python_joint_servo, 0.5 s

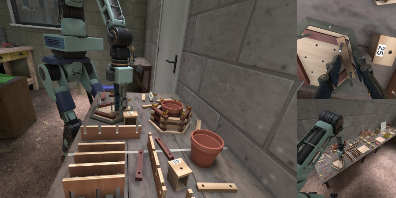R joints 24 59 8 90 -12 31 -79, 538 -166 48, 0 0 -100, 94 -35 0, 30. Torso joints 365. Base. Camera 914 -596 334, -45 81 -38, 85 51 8
arm.servo_j([0.412, 1.030, 0.132, 1.578, -0.213, 0.546, -1.375])
arm.gripper.move(0.030)
torso.move(0.365)
base.move(0.000, 0.000, 0.000)

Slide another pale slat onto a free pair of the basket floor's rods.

arm.servo_j([0.416, 0.879, 0.157, 1.634, -0.198, 0.641, -1.366])
